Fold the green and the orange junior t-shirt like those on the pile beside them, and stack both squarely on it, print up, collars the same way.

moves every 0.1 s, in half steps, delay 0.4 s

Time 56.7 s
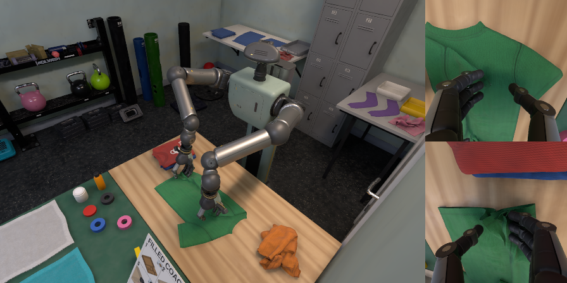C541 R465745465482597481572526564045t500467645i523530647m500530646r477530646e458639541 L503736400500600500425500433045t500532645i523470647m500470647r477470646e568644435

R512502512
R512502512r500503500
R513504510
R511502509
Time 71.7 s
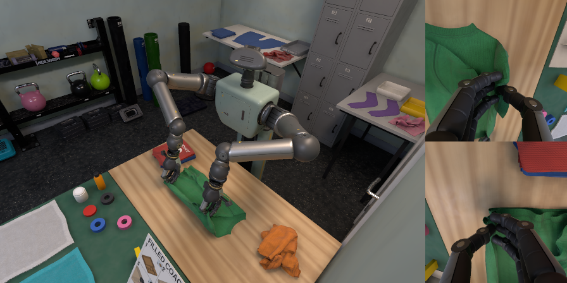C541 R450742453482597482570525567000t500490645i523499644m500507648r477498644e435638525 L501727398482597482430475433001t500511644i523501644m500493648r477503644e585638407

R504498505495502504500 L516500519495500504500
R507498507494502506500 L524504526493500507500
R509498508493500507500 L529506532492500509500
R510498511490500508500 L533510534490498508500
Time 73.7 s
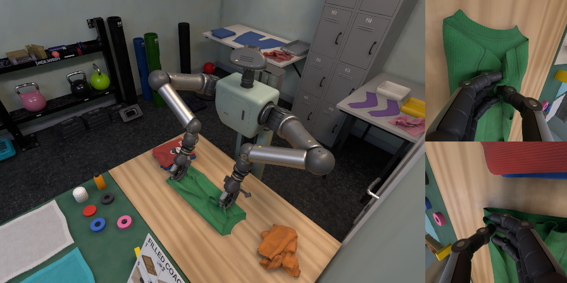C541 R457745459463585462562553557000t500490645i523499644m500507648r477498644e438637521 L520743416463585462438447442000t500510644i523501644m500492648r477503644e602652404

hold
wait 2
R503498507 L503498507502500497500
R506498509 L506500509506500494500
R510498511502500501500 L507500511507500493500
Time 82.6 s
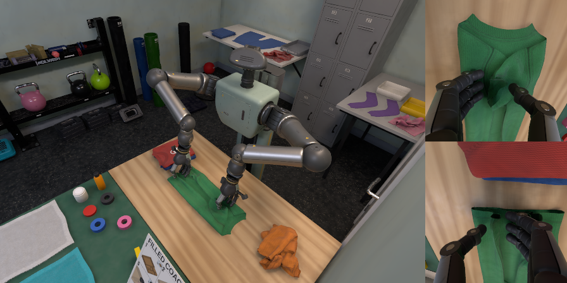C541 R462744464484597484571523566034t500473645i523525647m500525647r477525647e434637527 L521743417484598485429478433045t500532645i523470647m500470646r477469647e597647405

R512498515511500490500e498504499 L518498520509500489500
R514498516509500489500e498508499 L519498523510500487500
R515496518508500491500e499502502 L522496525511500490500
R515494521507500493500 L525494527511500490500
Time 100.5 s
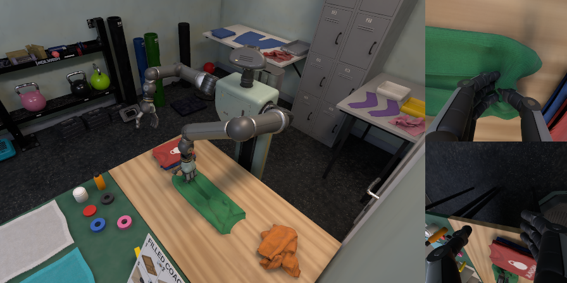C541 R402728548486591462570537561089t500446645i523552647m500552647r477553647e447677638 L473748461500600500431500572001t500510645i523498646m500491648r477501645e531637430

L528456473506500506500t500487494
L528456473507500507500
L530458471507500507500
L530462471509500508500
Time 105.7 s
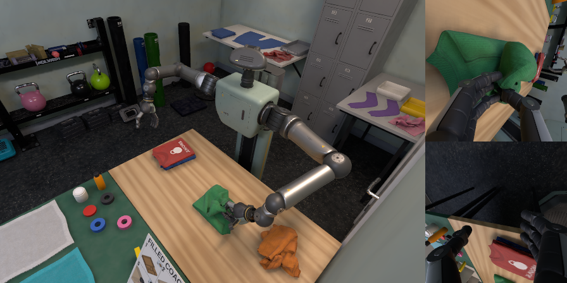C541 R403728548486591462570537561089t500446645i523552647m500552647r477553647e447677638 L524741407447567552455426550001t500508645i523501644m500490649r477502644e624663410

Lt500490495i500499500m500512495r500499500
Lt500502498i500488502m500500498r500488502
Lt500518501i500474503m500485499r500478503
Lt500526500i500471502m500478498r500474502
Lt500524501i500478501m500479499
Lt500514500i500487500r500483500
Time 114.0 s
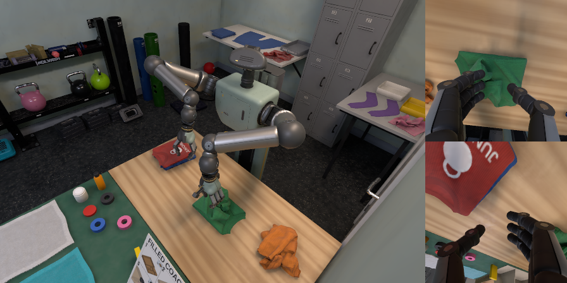C541 R471723477488597477598508482039t500471645i523528646m500528647r477528646e432629541 L502722412506600501429503570040t500529644i523472646m500472647r477472646e569628414

R552506462494522494500e537502443 L477508521
R550504460494522494500e539502449 L480510521498500499500
R551506459494522494500e539508449 L484510518497500498500
R549506459494522494500e539512451 L486510515498500496500
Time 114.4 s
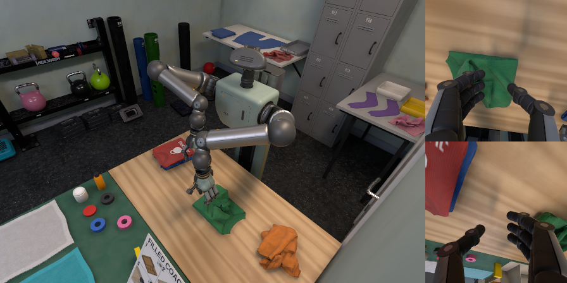C541 R483724468488596476594503466039t500471645i523528646m500528647r477528646e439629526 L496724417508600499429506570040t500529644i523472646m500472647r477472646e561628416

R547506458496522495500e538512453 L488510512498500496500
R546510460496520495500e547500458 L493512507
R546516460496518495500e552492462 L497516505498500499500
R543522461496516495500e546506463 L502518504
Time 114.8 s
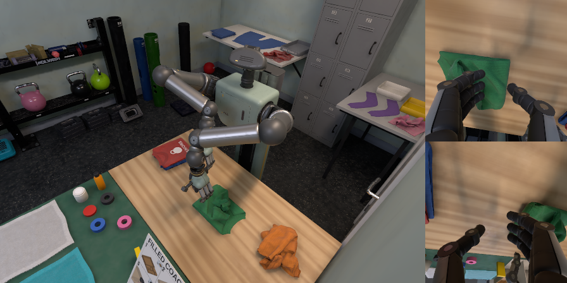C541 R494725458488596474587498450039t500471645i523528646m500528647r477528646e449630515 L492726420510599497429509570040t500529644i523472646m500472647r477472646e554629418

R538528465498514496500e536522464 L501522503
R531528472498512496500e529526468 L499522502
R523522479498508496500 L499516502
R515514488497506498500 L501510503
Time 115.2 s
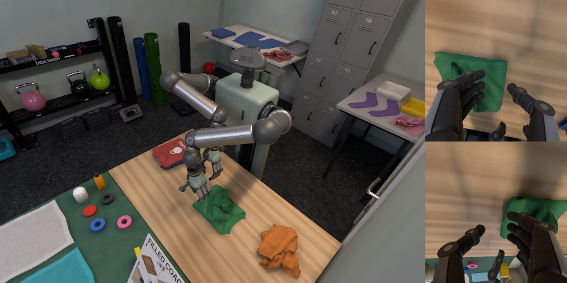C541 R504728449488596474578493438039t500471645i523528646m500528647r477528646e460630506 L490730422512599496430511570040t500529644i523472646m500472647r477472646e552631419

R509506496
hold
R499498502500500500500 L501498503
hold
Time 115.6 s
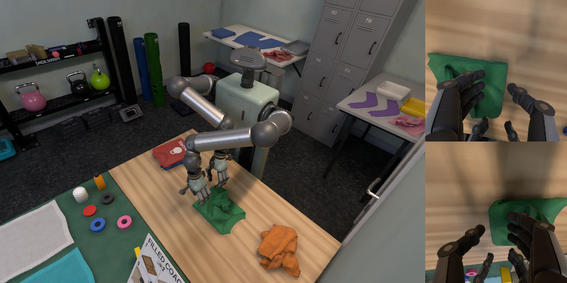C541 R510734443488596474573490432039t500471645i523528646m500528647r477528646e465635500 L490734421511599496430511570040t500529644i523472646m500472647r477472646e551633418

hold
hold
R500498504 L500498504
R498500508
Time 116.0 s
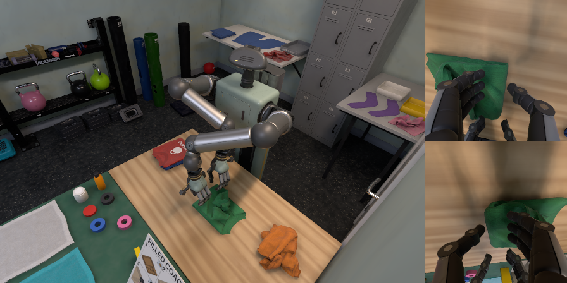C541 R511735442488596473572490431039t500471645i523528646m500528647r477528646e466635500 L491735421511599496430511570040t500529644i523472646m500472647r477472646e551633418

hold
L498498503
hold
L501498503
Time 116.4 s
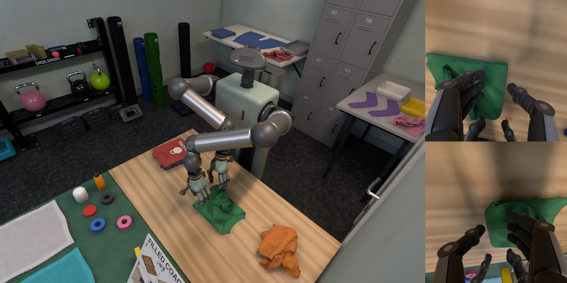C541 R511735442488596473572490431039t500471645i523528646m500528647r477528646e465635500 L491735422511599496430511570040t500529644i523472646m500472647r477472646e551633418

L501500503
R499504502501500498500 L501504503501500498500
R500510500502500497500 L501510503
R498516499503500495500 L501516503502500497500
R500518500505500496500 L501520503504498498500
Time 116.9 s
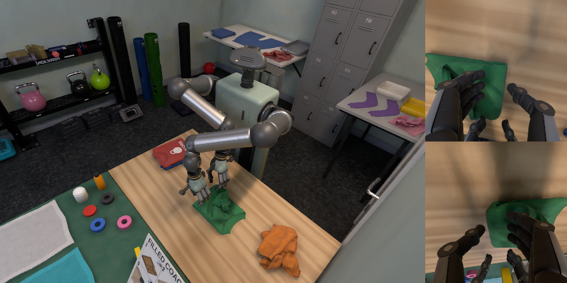C541 R510735443488596473572490431039t500471645i523528646m500528647r477528646e465635500 L490735422511599496430511570040t500529644i523472646m500472647r477472646e550633418

R499520502505498496500 L502520504504498498500
R500520500503498495500 L502520504504500498500
R498516499503500495500 L501518503502500497500
R499514502 L501514503502500497500
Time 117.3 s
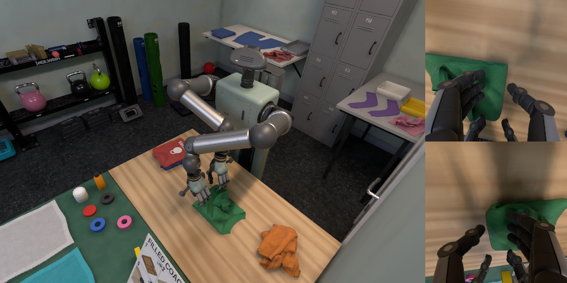C541 R510738442490596475572490431039t500471645i523528646m500528647r477528646e464638499 L490738422513599498430511570040t500529644i523472646m500472647r477472646e549636418

R499510502501500498500 L501510503
R501506503501500498500 L501506503
L501502503500500500500
hold
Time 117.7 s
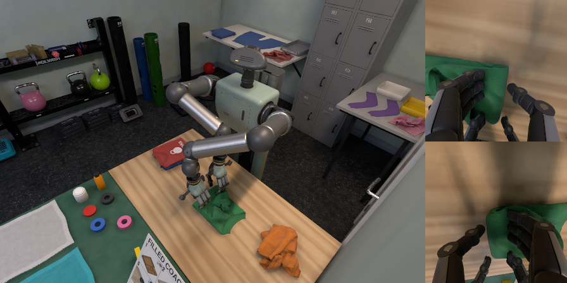C541 R510742442494597478572489431039t500471645i523528646m500528647r477528646e463641499 L491742422515599500429511570040t500529644i523472646m500472647r477472646e547639417

hold
hold
R501502503 L501500503
R501506503 L501504503
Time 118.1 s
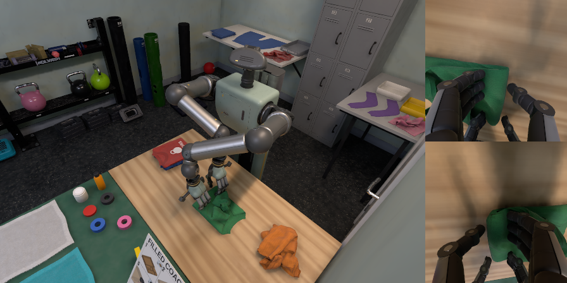C541 R510744442494598479572489431039t500471645i523528646m500528647r477528646e462642499 L491744422516599501430511570040t500529644i523472646m500472647r477472646e547639417

R501508503 L501506503
R499508502 L501508503
R499506502 L501508503
R501508503 L501508503
R501508503 L501508503
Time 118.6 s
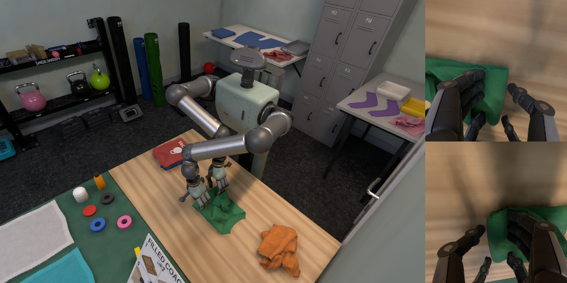C541 R510745442494598479572489431039t500471645i523528646m500528647r477528646e462643498 L491745422516599501430511570040t500529644i523472646m500472647r477472646e546640417

R501508503 L501508503
R501508503i500501500 L501508503
R499496502m500501500 L501498503
Li500500501
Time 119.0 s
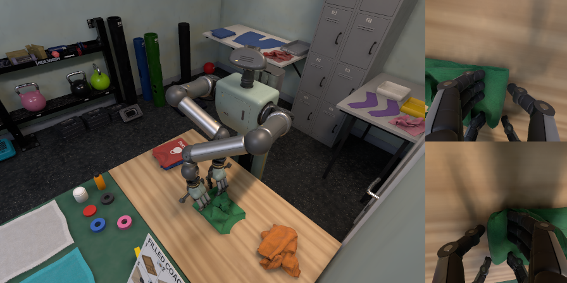C541 R510747442494598479572489431039t500471645i523528646m500528647r477528646e462644498 L491747422516599501430511570040t500529644i523472646m500472647r477472646e546641417

Ri500501501
hold
L501498503
R501500503
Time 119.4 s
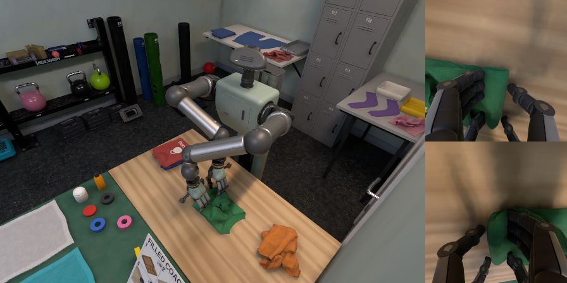C541 R510747442495598479572489431040t500471645i523528646m500528646r477528646e462644498 L491747422516599501430511570040t500529644i523472646m500472647r477472646e546641417

hold
L502502501
R502502501
L501502503
L501502503
R499502502
Li500499500
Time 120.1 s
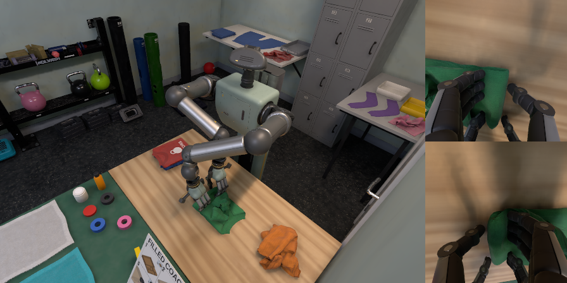C541 R510747442494598479572489431040t500471645i523528647m500528646r477528646e462645498 L491747422516599501430511570040t500529644i523472647m500472647r477472646e546641417

hold
L502504501
Li500499501
hold
Rm500500501 L501502503
hold
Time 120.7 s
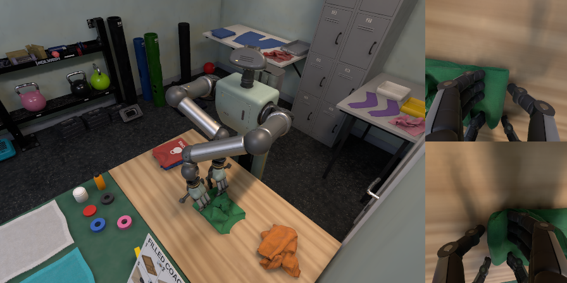C541 R510747442495598479572489431040t500471645i523528647m500528646r477528646e462645498 L491747422516599501430511570040t500529644i523472646m500472647r477472646e546641417

R499502502500500500500 L501502503501500498500r500500501
R499504502496500495500 L501504503496500495500
R501506503491500492500 L501506503492500490500
R500506504490500489500i500501500m500501500 L500506504490500489500
R501508503492500490500 L501506503492500490500
Rt500499501
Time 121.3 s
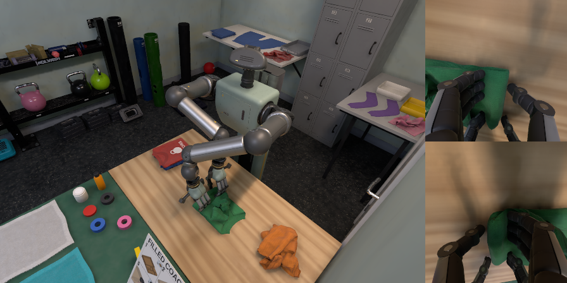C541 R510747442495597478572488431039t500471645i523528647m500528647r477528646e460645499 L491747422517599500430512570040t500529644i523472647m500472647r477472647e544641418

Rt500498502 Lt500501501r500501499
Lm500500499
hold
Rt500500501i500497500m500497500r500498500 Lt500499501i500503500m500502500r500503500
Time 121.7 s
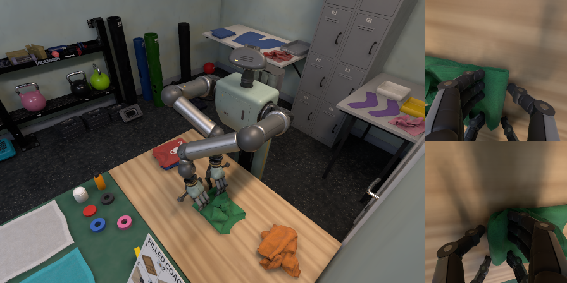C541 R510747442501596472571480432039t500472644i523528647m500528647r477528646e456647501 L490747423524597494431521569039t500529644i523471647m500472647r477472647e539641422

R504506500t500504501i500495500m500494500r500495500 L504504498t500496500i500506499m500504500r500505500
R506504499i500495500 L508502495
R508504498i500495500m500494499r500495500 L508500495t500496500i500506499m500504500r500505500
R508502495t500505500i500495500m500494499r500495500 L507500497t500496500i500505500m500504500r500505500
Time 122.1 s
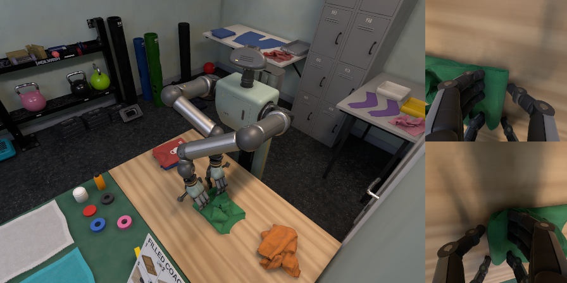C541 R510747442501596473571480432039t500471644i523528647m500528647r477527646e456646501 L490747423523597494431521569039t500529644i523472647m500472646r477473646e539641422

R507500497t500505500i500495500m500494500r500495500 L507500497t500496500m500504500r500505500
R506500499t500505500i500495500m500495500r500495500 L507500497t500496500i500504500m500504500r500505500
R506500499498500499500t500505500i500495500m500495500r500495500 L506500499t500496500i500504500m500504500r500505500
R507500497t500505500i500495500m500494500r500495500 L506500499t500496500i500504500r500505500
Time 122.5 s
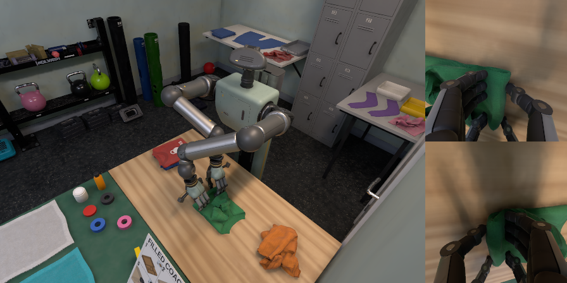C541 R511747441501596473571480432029t500475645i523522647m500522647r477522647e456647501 L491747422524597494431521569030t500525645i523478646m500477646r477479646e539641421

Rt500505500i500495500r500495500 L507500497t500496500m500503501r500505500
R506500499t500505500i500495500m500494500r500495500 L507500497t500496500i500503501m500503501r500505500
R504500498t500505500i500495500m500494500r500495500 L506500499t500496500i500503501m500504501r500505500
R504500498t500505500i500495500m500494500r500495500 L506500499t500495500i500503501m500505500r500505500
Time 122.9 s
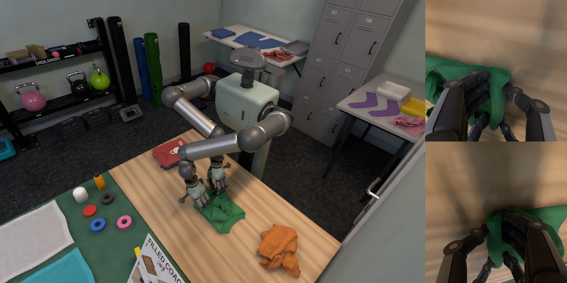C541 R512747440502596472570479432018t500480645i523516647m500516647r477516647e457647500 L492747421524597494431521569021t500521645i523482646m500482646r477484647e540641421

R504500498t500506500i500495500m500493499r500494500 L507502497t500495500i500504500m500505500r500506500
R504502498t500502500i500494500m500492499r500494500 L507502497t500495500i500505500m500506500r500506500
Rt500501499i500494500m500492499r500493499 Lt500494499i500505500m500506499r500506499
R502502501i500493499m500495499r500493499 L503502499t500499499i500504500m500506499r500507499
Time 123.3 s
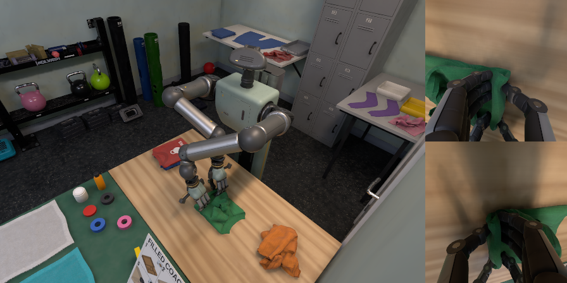C541 R512747439502596472571479432011t500483646i523511647m500512648r477511647e458647500 L493747420524597494431521569015t500518645i523486646m500486647r477489647e541641420

Ri500493499m500498498r500493499 Li500505500m500507499r500507499
Rt500505498i500497499m500496498r500498499 Li500505500r500507499
Rt500512495i500496497m500493497r500496497 Li500505500m500506499r500505499
Rt500518493i500493496m500490496r500493496 Li500506499m500507499
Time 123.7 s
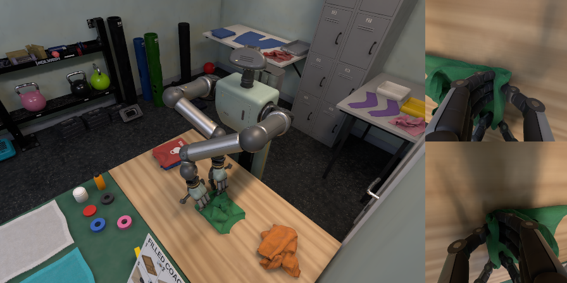C541 R513746439502596472570479432009t500482646i523507648m500508648r477506647e458647499 L494747419524597494431521569010t500517646i523490647m500490647r477493647e542641420

Rt500520492i500491496m500488496r500491496 Lt500497499i500506499
Lt500496499i500502499m500502499
Ri500493497 Lt500489496i500504498m500505497r500506497
Rm500488495 Lt500483494i500507497m500508496r500509496
Lt500481492i500509496m500510495r500510495
L501502503
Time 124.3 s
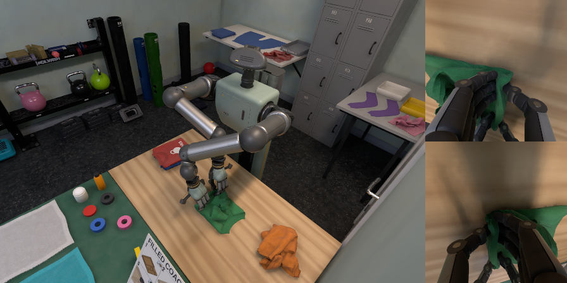C541 R513747439502596472571479432006t500484645i523503646m500508648r477503646e458647499 L494747419524597494431521569009t500520646i523494647m500494647r477498647e542641420

hold
Lm500510496
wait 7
R503492499 L502494501
R504482498502500504500 L503482499502500504500
R505468496504500505500r500493497 L505468496504500505500
R508456495504500505500 L506454494504500505500
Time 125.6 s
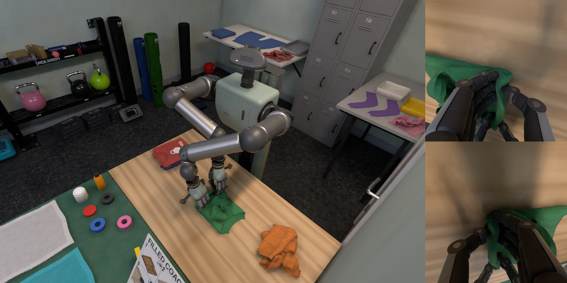C541 R513747439502596472571479432006t500484645i523503646m500508648r477503646e458647499 L494747419524597494431521569005t500517645i523496646m500494647r477499646e542641420

R508452495504500505500 L507450497506500506500
R507452497504500505500 L504450498506500506500
R503454499505498508500 L502452497504498505500
R498452499505498508500 L501450494504496505500
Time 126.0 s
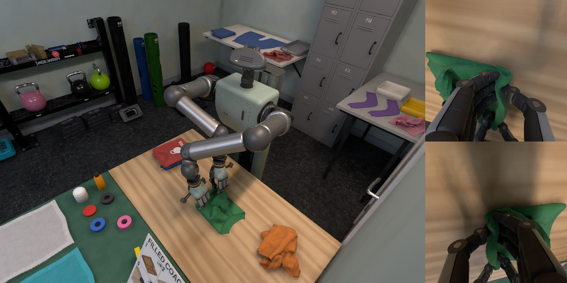C541 R514740438500597474571482432005t500485645i523502646m500508648r477503646e461643499 L495741418521598496431518570005t500517645i523498645m500494647r477500646e546637419

R499452502503496507500e520464505 L503450495506494506500e523470505
R499452502503496507500 L503450495506492506500e521462511
R497450501503496507500 L502448497506492506500
R497450501505494508500 L502450497504494505500
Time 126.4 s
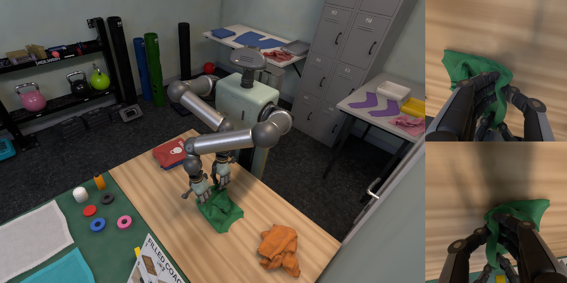C541 R515730437495597478572488432005t500485645i523502646m500508648r477503646e466637499 L495730417517599500429512569005t500517645i523498645m500494647r477500646e553632418

R496452500505494508500e530462509 L500452496504494505500
R494454499503496507500e534452514 L500452496506494506500
R496456500502496508500e530460512 L499454497506492506500
R496458500502494508500e525472509 L497458498504490505500
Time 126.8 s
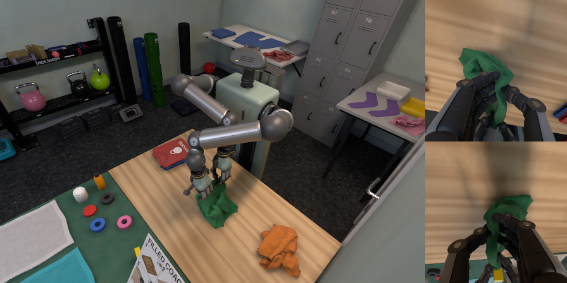C541 R514720437491598480576494435005t500485645i523502645m500508648r477503646e470629501 L496719416512599505425506566005t500517645i523498645m500494647r477500646e559625419

R492460502503490507500 L497460498504488505500e511482509
R489462503504486505500 L496462500504486505500e510476514
R486462503501484506500 L496464500502484504500e510482511
R484464507501484506500e508470521 L496464500502482504500
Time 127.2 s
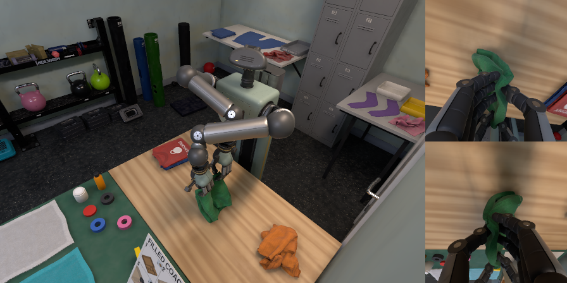C541 R513710436486597482578499438005t500485645i523502645m500508648r477503646e476620503 L496710414508599510421500561005t500517645i523498645m500494647r477500646e563622419

R482466510501484506500e509464527 L496466500502482504500
R479466508501484506500e505470526 L494468499501484506500
R476470509501484506500e496480521 L493470500501484506500
R475472510502484504500e493482519 L493472500502484504500
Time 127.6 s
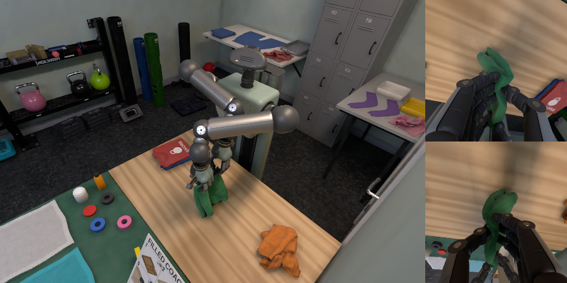C541 R510702436485597482585504447005t500485645i523502645m500508648r477503646e478614507 L494702414503599513414496552005t500516645i523498645m500494647r477500646e566617421

R474474512502486504500 L493474500502484504500
R477476511501488506500 L493478503502486504500e501492506
R483484508500490504500 L496484502502490501500e499490509
R489488507501494503500 L496490502502494501500e498492508
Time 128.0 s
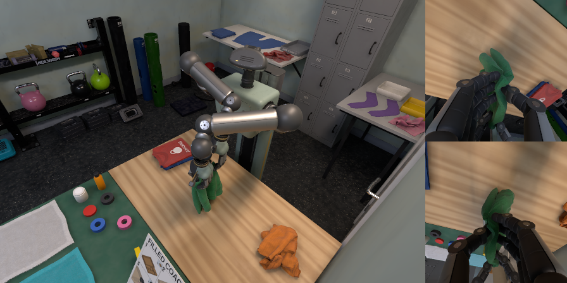C541 R505696438483597481591507458005t500485645i523501645m500508648r477503646e478608513 L493696413497599514409492541005t500516644i523498645m500494647r477500646e569616421

hold
R498498503500500500500
L501498503
R501498503
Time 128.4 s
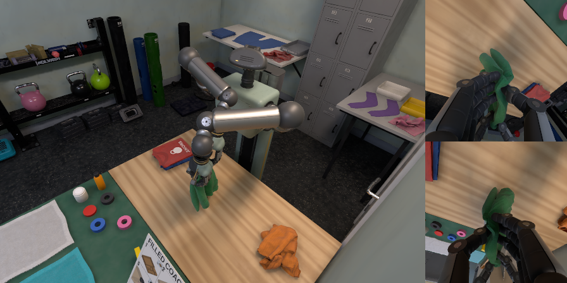C541 R501692439482596481593510465005t500485645i523501645m500508648r477503646e477606516 L492692413494599516406490533005t500516644i523498645m500494647r477500646e570614423

hold
hold
hold
hold
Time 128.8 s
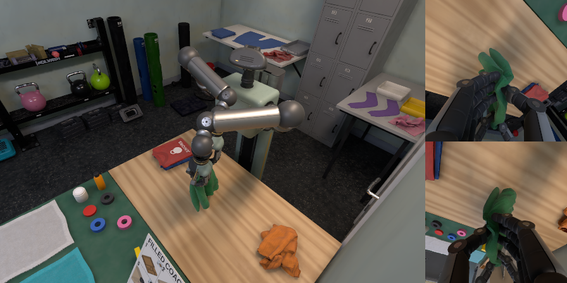C541 R501692439482597481593510465005t500485645i523501645m500508648r477503646e476606516 L492692413494599516406489533005t500516644i523498645m500494647r477500646e570614423

hold
hold
hold
hold
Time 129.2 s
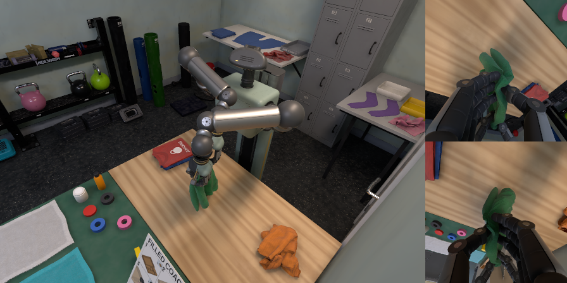C541 R501692439482597481593510465005t500485645i523501645m500508648r477503646e477606516 L492692413494599516406489533005t500516644i523498645m500494647r477500646e570614423

hold
hold
hold
hold
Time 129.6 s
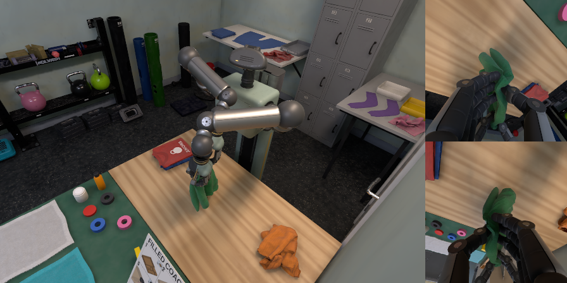C541 R501692439482596481593510465005t500485645i523501645m500508648r477503646e477606516 L492692413494599516406489533005t500516644i523498645m500494647r477500646e570614423

hold
hold
hold
hold
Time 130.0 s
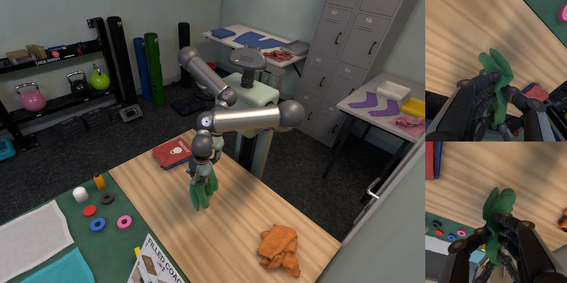C541 R501692439482597481593510465005t500485645i523501645m500508648r477503646e477606516 L492692413494599516406489533005t500516644i523498645m500494647r477500646e570614423

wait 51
R490496508500494500500 L495496504499494502500
R478494510501490503500 L490494505499488502500
R464492513502484504500 L483492508501484503500
R455492517502480504500 L479490511500480504500
R449490518501478506500 L477490511501478506500
R449490518501478506500 L474490512501478506500
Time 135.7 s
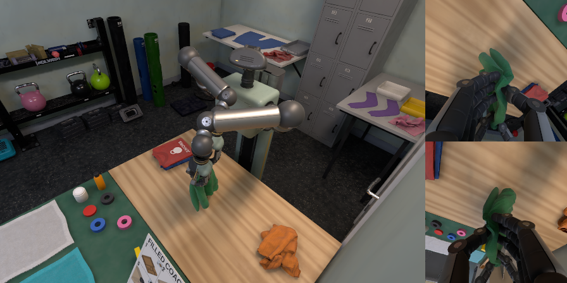C541 R500692439482596480594511468005t500485645i523501645m500508648r477503646e475605518 L491692413493599515405489530005t500516644i523498645m500494647r477500646e570614423

R450490516503478507500 L474490512500478504500
R450492516504478505500 L473492514500476504500
R447492517502478504500 L471492513501476506500
R447492517501478506500 L470492514501478506500
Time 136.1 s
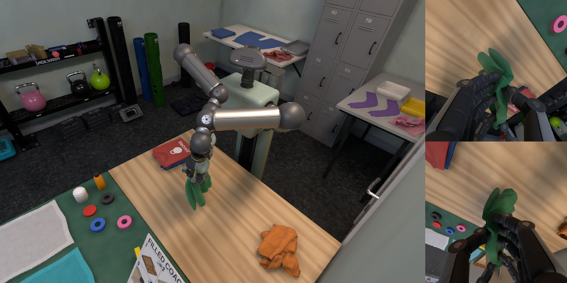C541 R489690442482596479597515482005t500486645i523501645m500508648r477503646e469604524 L486690415488598515402486516005t500516644i523498645m500494647r477501646e570616421

R447494517503478507500e483494527 L469492516500478504500
R447494517503478507500e483494527 L468492518500478504500
R446494516501480506500e479498527 L469494516501478506500
R443494516500480504500i500496498 L467494515500478507500
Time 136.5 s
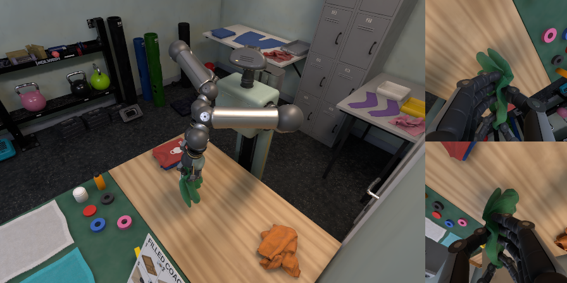C541 R478689445482596478598518499005t500486645i523501645m500508648r477503646e463603530 L480689417482598512402482498005t500516644i523498645m500494647r477501646e568617421

R444496515500480504500 L464494516499478506500
R446496516500480507500 L465496518499478506500
R443496516500480507500 L463496522499478506500
R443496516499480506500 L461494521499478506500
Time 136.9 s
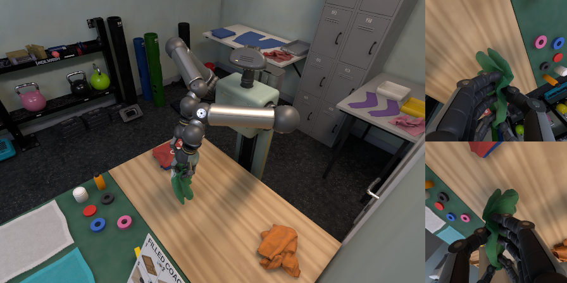C541 R466688448482596477596522516005t500486645i523501645m500508648r477503646e458602537 L472688420476597509404478482005t500516644i523499645m500494647r477501646e565619421

R441496515499482506500 L459494521499478506500
R441496515499482506500 L458496523499478506500
R441496515499480506500e483504527 L458498523499478506500
R439496514499480506500e474512526 L456496525499478506500
